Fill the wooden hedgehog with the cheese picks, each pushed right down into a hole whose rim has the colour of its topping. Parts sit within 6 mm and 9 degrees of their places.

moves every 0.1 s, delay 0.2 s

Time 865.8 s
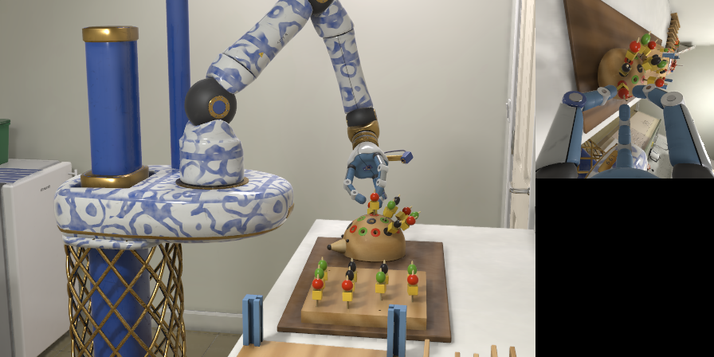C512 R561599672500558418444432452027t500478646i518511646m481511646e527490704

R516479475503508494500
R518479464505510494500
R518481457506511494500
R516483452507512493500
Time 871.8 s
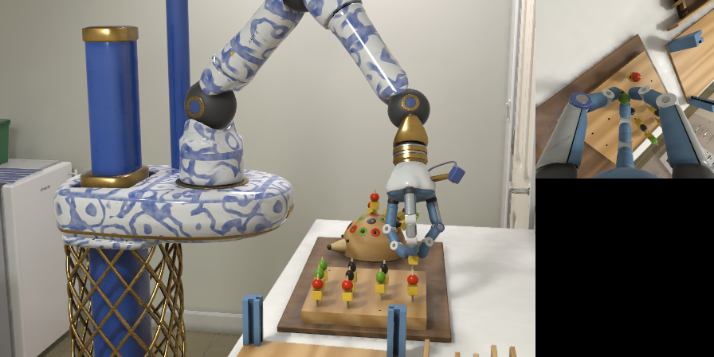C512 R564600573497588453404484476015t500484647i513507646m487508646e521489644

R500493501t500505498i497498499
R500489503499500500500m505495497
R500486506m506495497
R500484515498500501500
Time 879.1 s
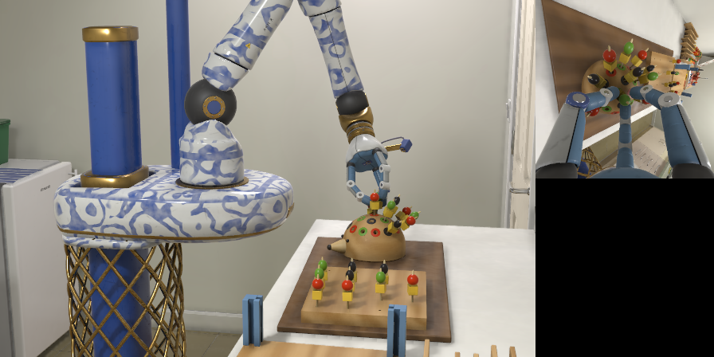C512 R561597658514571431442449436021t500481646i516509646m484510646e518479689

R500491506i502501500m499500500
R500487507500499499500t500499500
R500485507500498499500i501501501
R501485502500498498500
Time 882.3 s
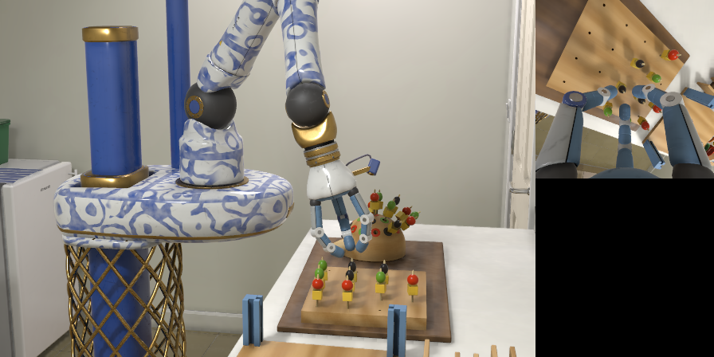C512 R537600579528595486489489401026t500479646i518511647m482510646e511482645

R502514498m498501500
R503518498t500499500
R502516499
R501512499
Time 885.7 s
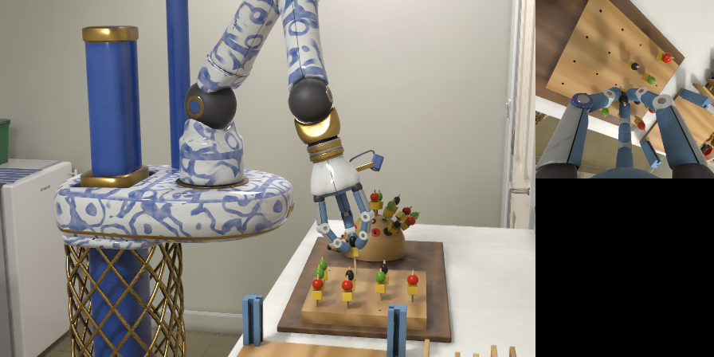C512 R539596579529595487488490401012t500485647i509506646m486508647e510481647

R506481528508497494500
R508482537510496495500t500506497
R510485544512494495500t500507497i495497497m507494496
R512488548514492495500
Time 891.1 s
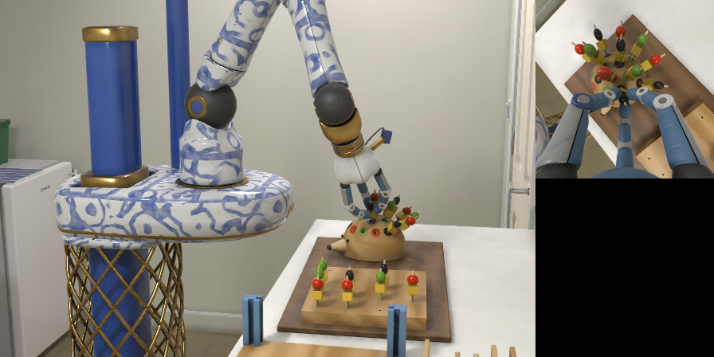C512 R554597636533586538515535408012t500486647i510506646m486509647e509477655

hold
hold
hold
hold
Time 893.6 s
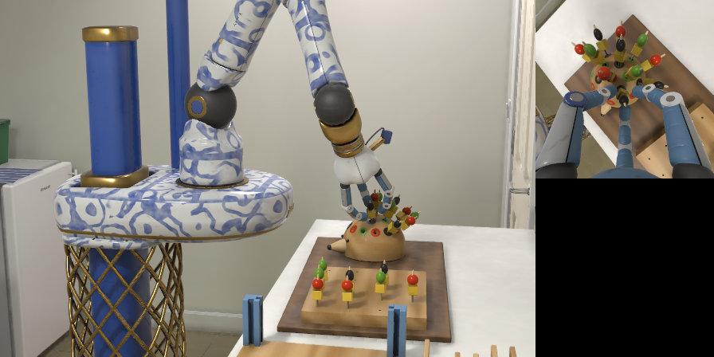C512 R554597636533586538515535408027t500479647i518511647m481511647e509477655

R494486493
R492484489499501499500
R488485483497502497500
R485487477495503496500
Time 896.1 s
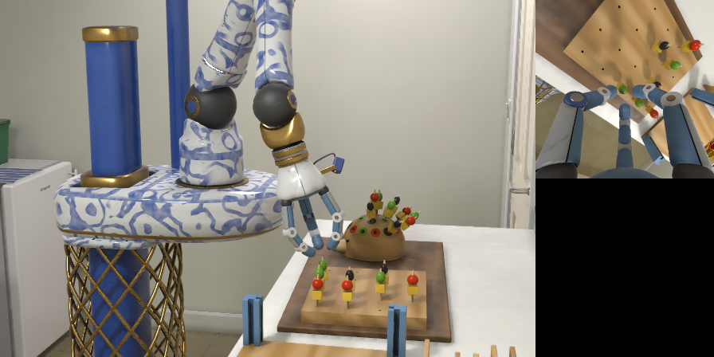C512 R525600582530595492506489401027t500479647i519511647m482511647e503479642

R501503500
R501508500
R502514499
R503518498
R502516498
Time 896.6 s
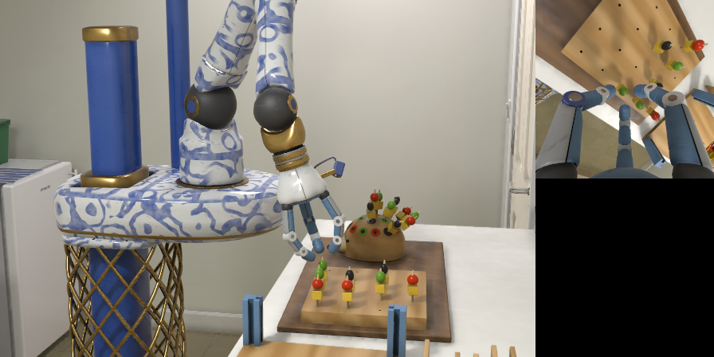C512 R525602582530595492506489401030t500477647i520512647m480512647e503480641

R502511499
R501506499
R500504500
hold
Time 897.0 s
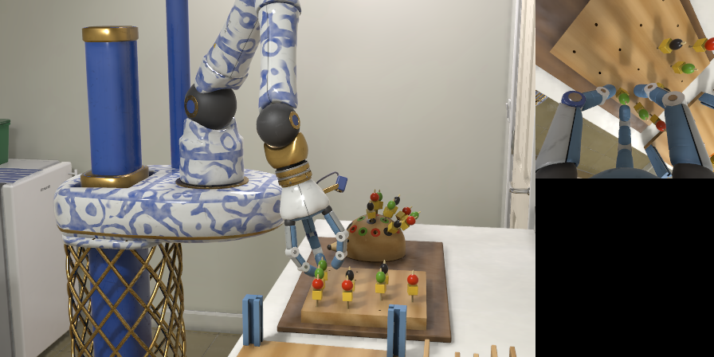C512 R526609581530595492506490401031t500477647i520512647m480512647e505484636

hold
hold
Rt500506500i496497500m505497500
hold
Rt500506500i495497500m505497500
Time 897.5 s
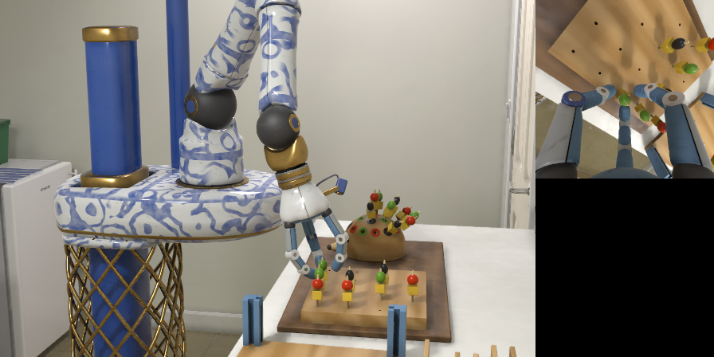C512 R526609581530595492506489401029t500478647i520511647m480511647e505484636

Rt500506500i495497500m505497500
Rt500506500i495498500m505497500
Rt500506500i495497500m505497500
Rt500502499i497499499m503498499
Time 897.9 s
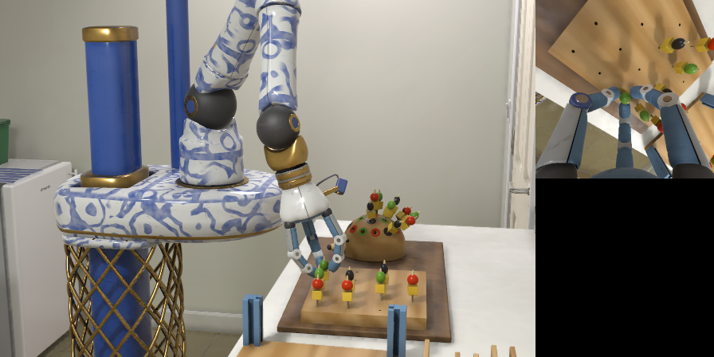C512 R526609581530595492506489401016t500485647i515508647m486508647e505484636

Rt500505497i493496496m507496496
Rt500506496i492495495m508495495
Ri493496496
R500497500
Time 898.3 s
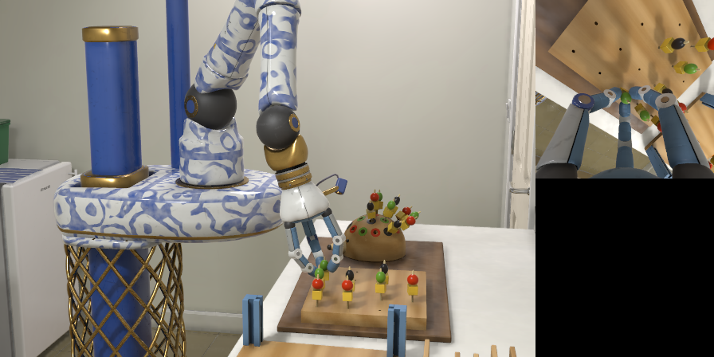C512 R526609581530595492506489401013t500486647i513508647m487508647e505484636

R500493500
R500487500
R500481500
R500481500
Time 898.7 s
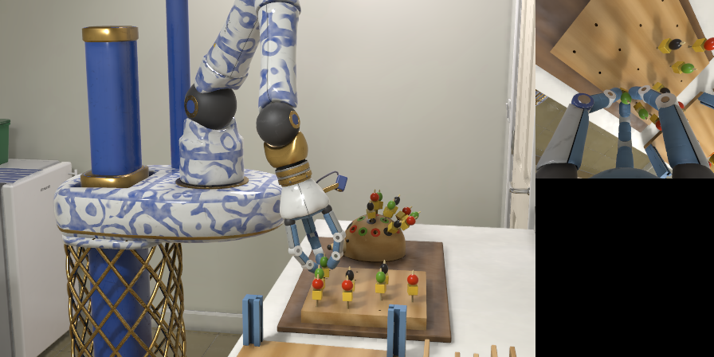C512 R526607581530595492506490401012t500487647i513507647m488507647e505484637

R500486500
R500492499t500504498i495497497m503498498
R500497500i496497498m502499499
hold
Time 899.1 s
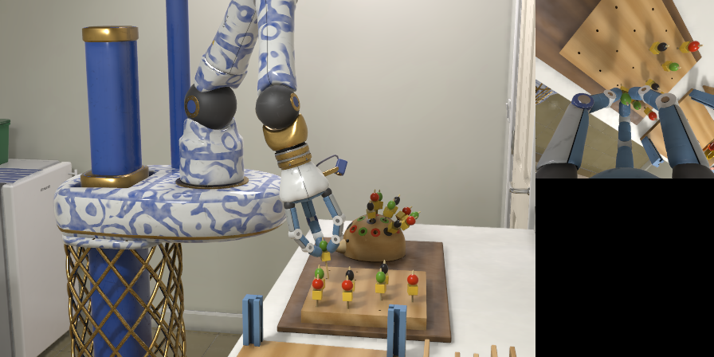C512 R526600581530595492506489401011t500487646i513507646m489506646e503480642

hold
R500495500t500503499
R500490501500500498500
R501488504502500497500
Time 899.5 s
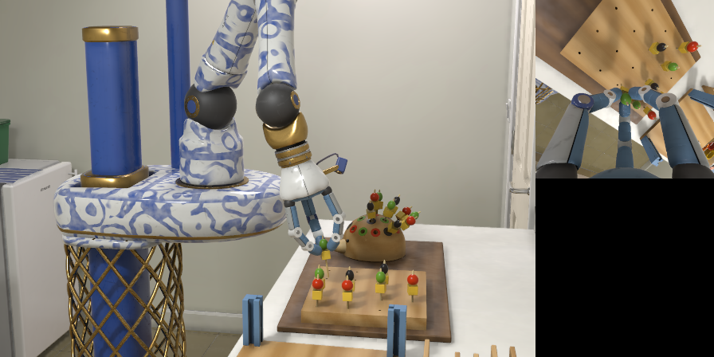C512 R526599581530595492506490401012t500487646i513507646m489506646e503480642

R501488508503499495500
R504487516506497493500e493495505
R506487525510496491500
R508490530513495490500
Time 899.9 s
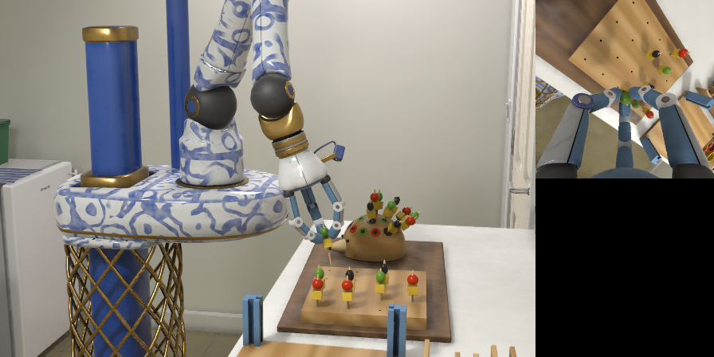C512 R527594584536593495507492401012t500486647i513507646m489506646e500478644

R508493532515493490500t500505497i495496497m503499498
R508497532515493491500i494496497m504498498
R509500532516494491500t500506497i494495497
R510503532517494491500t500505498
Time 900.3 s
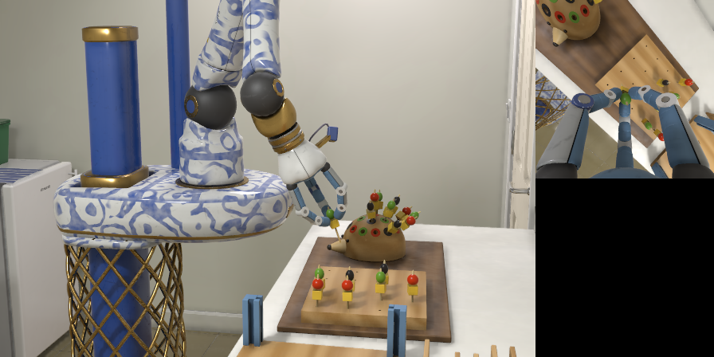C512 R530590597548586516515510402011t500487646i513507646m489507646e497476645

R510505531516494491500
R511508530516494492500
R512511529516495493500
R512514526514495495500
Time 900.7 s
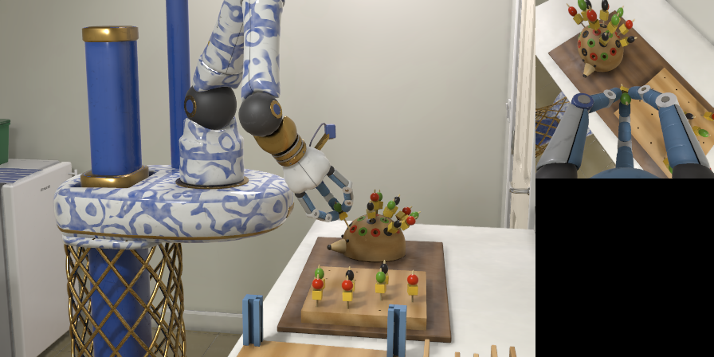C512 R536592614557571542527532409011t500487646i513507646m489506646e500482636

R511515523511496496500
R509513517507498498500t500504498i495497498m501499500
R507510512503499499500
R504506507
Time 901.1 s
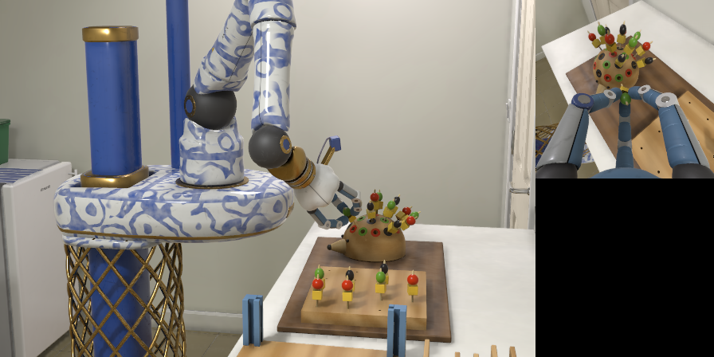C512 R541598624558559556534545417011t500487646i513507646m489506646e504489629

R502503504
hold
hold
hold
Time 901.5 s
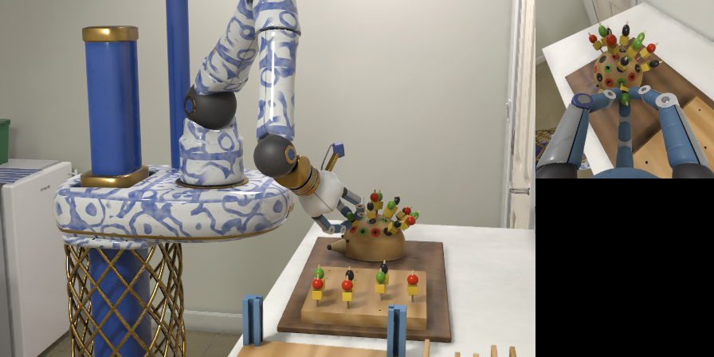C512 R542600626558558557535545418012t500487646i513507646m488507646e505490629

R501500500
R502501502499500501500
R503502503498500502500
R502503503498500501500
R502503503
R502503504
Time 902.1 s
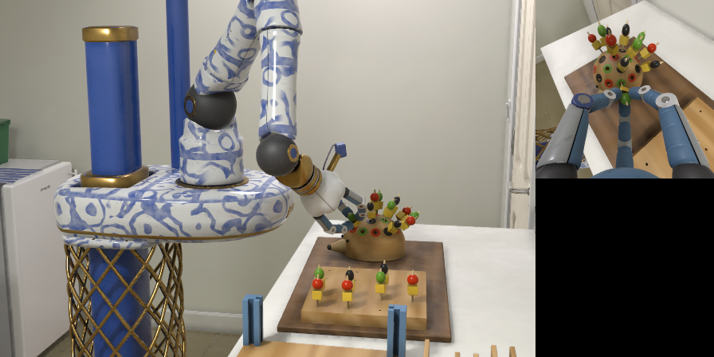C512 R543600627557560555534544417012t500487646i513507646m488507646e506489630

R502503504
R502503503
R503504503
R503504504
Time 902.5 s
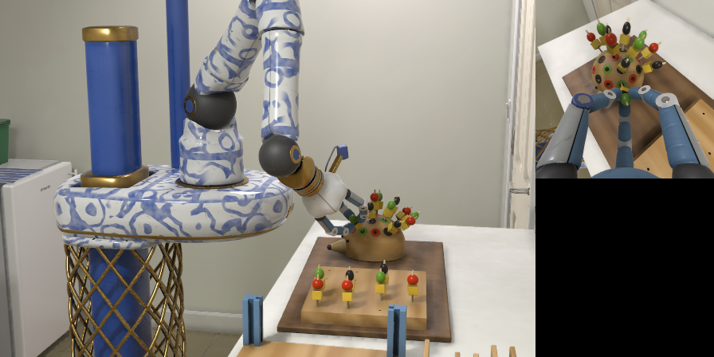C512 R544601628557561555534543417011t500487646i513507646m488507646e507490630

R502503504
R502503504
R503503504
R503503504
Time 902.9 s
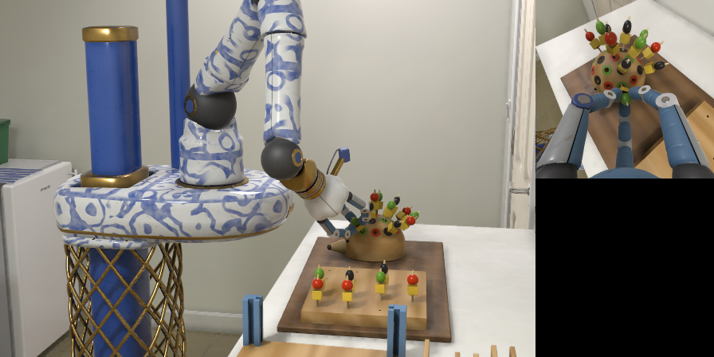C512 R545603630557560555534543417011t500487646i513507646m488507646e508491629

R502503503
R500500500i495495497
Rm503499499
Ri494495496
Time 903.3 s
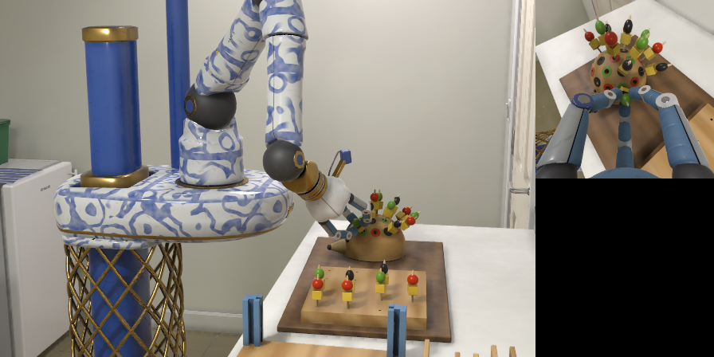C512 R546604630558560555534543417011t500487646i513507646m488507646e508491629

Ri494495497
hold
hold
Ri495496497m502500499
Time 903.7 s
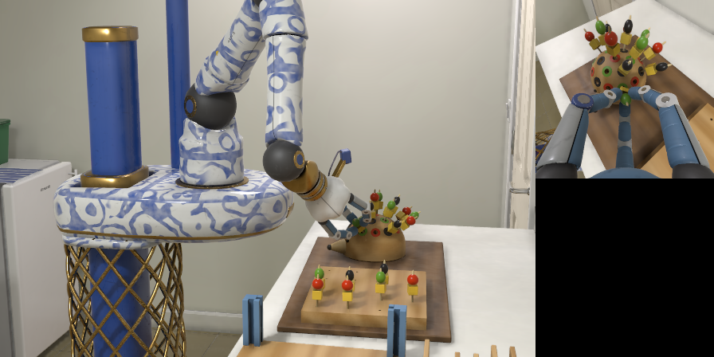C512 R546604630557560555534543417011t500487646i513507646m489507646e508491629

hold
hold
hold
hold
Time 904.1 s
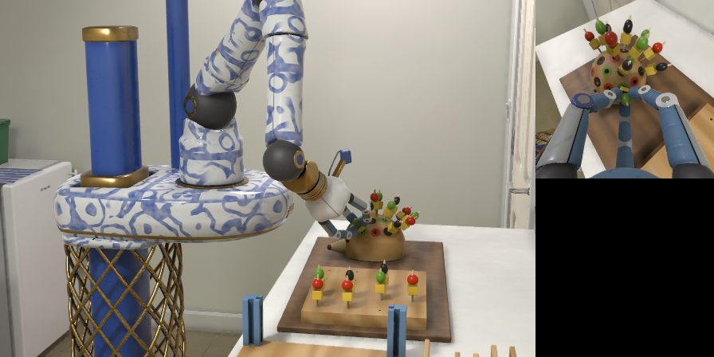C512 R546604630557561555534543417011t500487646i513507646m489507646e508491629

hold
hold
hold
hold
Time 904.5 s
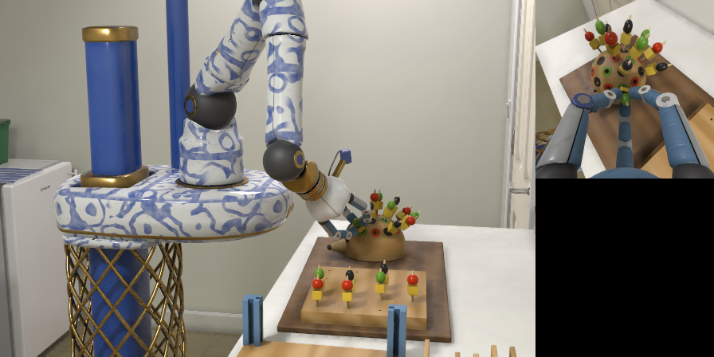C512 R546604630557561555534543417011t500487646i513507646m489507646e508491629

hold
Rt500501500i498498499m501499500
Rt500499500i501500500m499500500
Rm499501500
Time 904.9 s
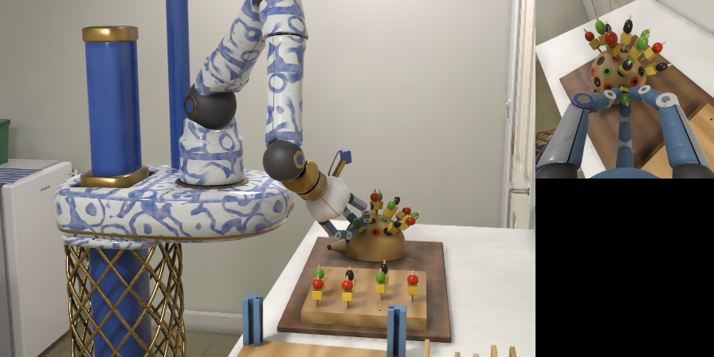C512 R546604630557561555534543417011t500487646i513507646m489507646e508491629

Rt500498500i501501500m498501500
Rt500498500i502501500m498502500
Rt500496500i503502500m497502500
Rt500495500i504502500m495503500
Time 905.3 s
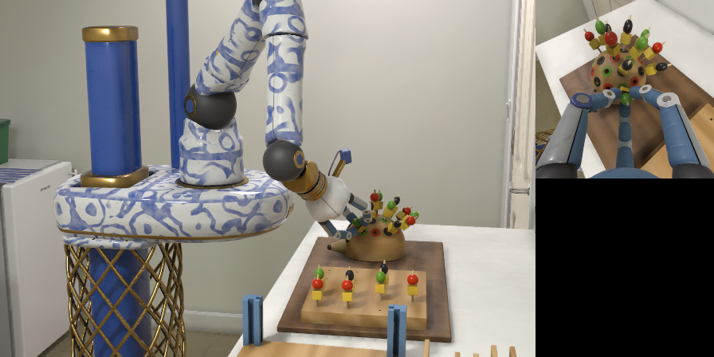C512 R546604630557561555534543417014t500486646i515508646m488507646e508491629

Rt500495500i502502500
hold
hold
R498498498
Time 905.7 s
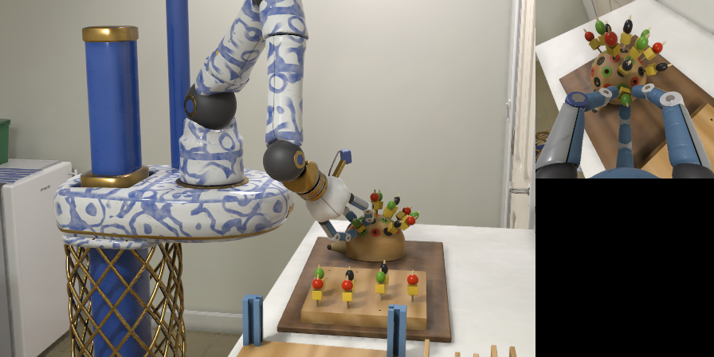C512 R546604630557561555534543417025t500480646i518510646m483511646e508491629

R496495495
R493490490
R490487486498500500500
R489486479496501500500
